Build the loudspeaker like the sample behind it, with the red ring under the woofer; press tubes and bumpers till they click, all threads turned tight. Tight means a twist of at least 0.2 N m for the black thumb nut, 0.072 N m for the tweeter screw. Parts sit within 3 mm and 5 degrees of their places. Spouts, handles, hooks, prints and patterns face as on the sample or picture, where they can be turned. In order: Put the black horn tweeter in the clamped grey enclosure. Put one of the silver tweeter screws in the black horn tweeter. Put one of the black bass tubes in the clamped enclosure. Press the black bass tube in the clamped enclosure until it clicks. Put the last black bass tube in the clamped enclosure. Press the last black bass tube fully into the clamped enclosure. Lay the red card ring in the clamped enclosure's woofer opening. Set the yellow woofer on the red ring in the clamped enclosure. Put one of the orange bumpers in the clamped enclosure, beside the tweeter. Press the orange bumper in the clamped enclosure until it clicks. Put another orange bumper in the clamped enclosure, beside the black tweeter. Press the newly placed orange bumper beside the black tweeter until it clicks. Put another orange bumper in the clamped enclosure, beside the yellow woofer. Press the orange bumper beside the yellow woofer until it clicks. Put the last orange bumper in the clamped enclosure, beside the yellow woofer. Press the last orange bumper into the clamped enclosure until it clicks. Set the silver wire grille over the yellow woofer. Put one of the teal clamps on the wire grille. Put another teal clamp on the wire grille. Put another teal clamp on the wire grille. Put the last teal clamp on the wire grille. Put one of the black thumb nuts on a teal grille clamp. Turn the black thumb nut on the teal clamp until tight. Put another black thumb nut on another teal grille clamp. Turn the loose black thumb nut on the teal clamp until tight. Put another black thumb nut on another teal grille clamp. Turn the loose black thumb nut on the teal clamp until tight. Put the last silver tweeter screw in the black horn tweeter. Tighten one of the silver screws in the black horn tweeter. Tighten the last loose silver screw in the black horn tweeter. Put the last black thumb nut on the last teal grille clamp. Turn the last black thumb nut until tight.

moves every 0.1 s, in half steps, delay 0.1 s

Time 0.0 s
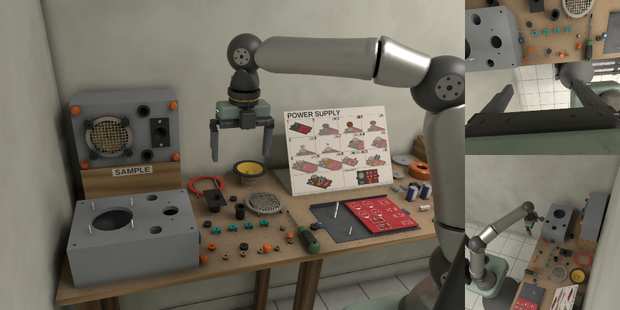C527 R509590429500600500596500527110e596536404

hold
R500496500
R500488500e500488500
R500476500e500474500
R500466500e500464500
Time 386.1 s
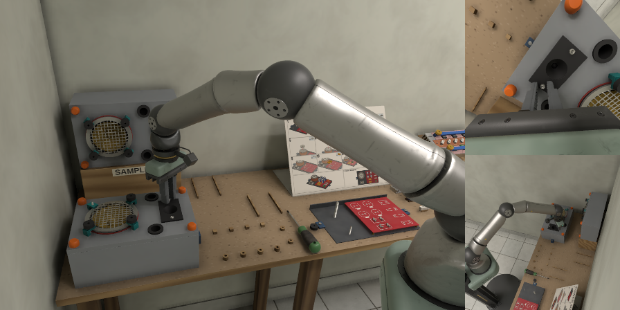C527 R462635449500600500448500415016e526540397

hold
R500500500500454500500
R500500500500408500500
R500498500500396500500
R500498500500394500500
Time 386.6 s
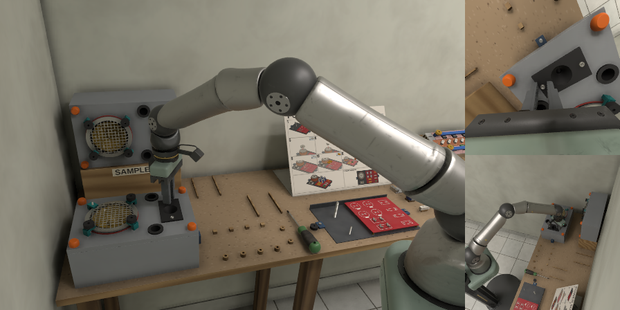C527 R462635449500600500500500400016e528538400

R500500500500392500500
R500502500500394500500
R500500500500394500500e516490532
R500498500500394500500
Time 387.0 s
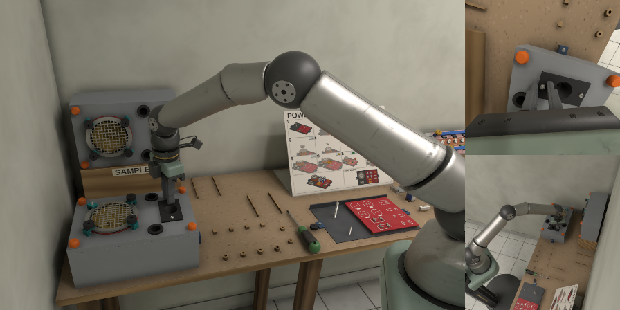C527 R462635449500600500574500433016e531536406

R500498500500394500500
R500502497500394500500
R501502501499394499500
R501500501499394499500
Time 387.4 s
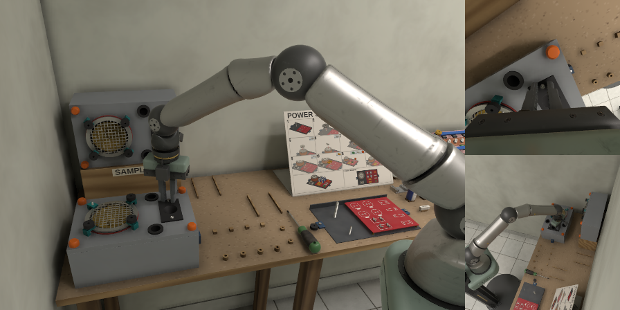C527 R462635449500600501600500498016e533535410

R500500500500394500500
R500500500500394500500
R500500500500394500500
R500500500500394500500
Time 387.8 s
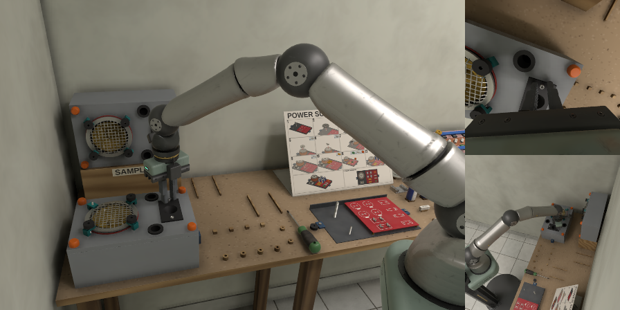C527 R462635449500600500561500579016e537536417

R500500500499394499500
R500502500499394499500
R500500500500394500500
R500498500500394500500
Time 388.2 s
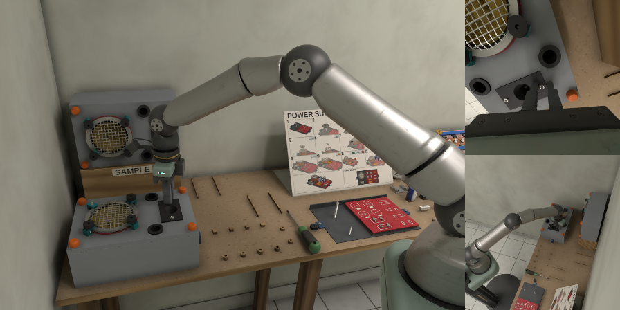C527 R462635449500600500494500600016e539537421

R500500500500394500500
R500502500500394500500e515512530
R500500500500394500500
R499500501500394500500
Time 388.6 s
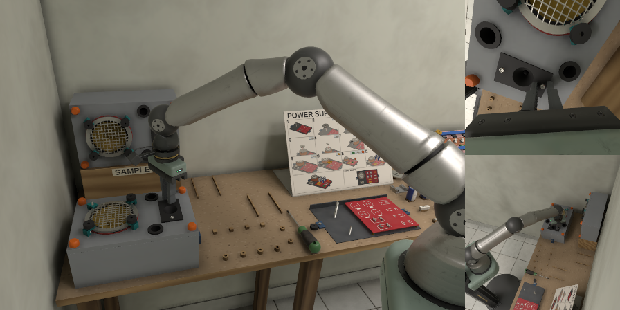C527 R462635449500600500422500563016e542539427

R499500499500394500500
R501502499500394500500
R501500501500394500500
R500500500500394500500
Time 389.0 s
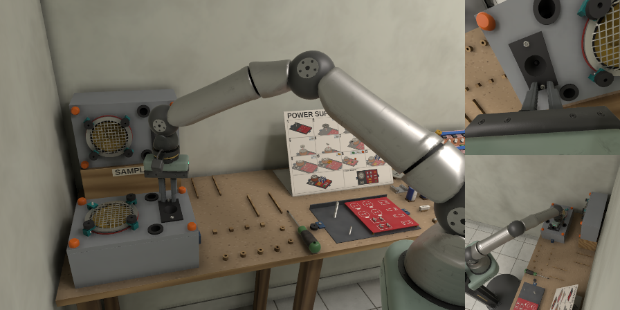C527 R462635449500600500401500486016e544541432

R500500500500394500500
R499500499500394500500
R500500500499394499500
R500502500499402499500
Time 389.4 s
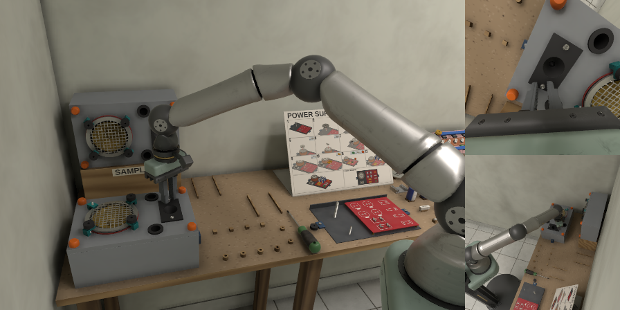C527 R462635449500600500443500418016e546544436

R500500500500440500500e508514514
R500500500500480500500
R500500500
hold
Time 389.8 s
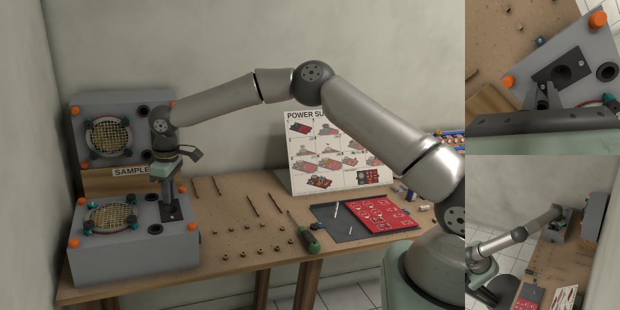C527 R462635449500600500477500403016e547547439

R500500500500500500484
hold
hold
hold
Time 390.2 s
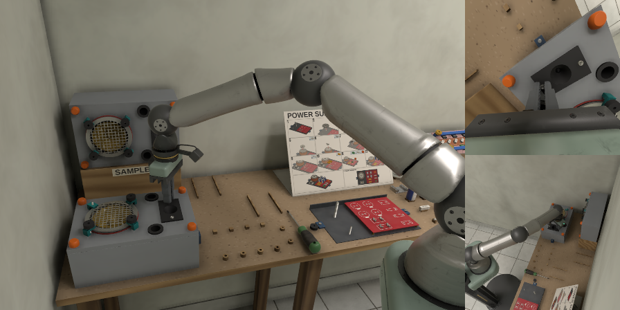C527 R462635449501600500477500403007e547547439

R500500500500508500500
R500500500500546500500
R500500500500586500500
R500500500501602501500
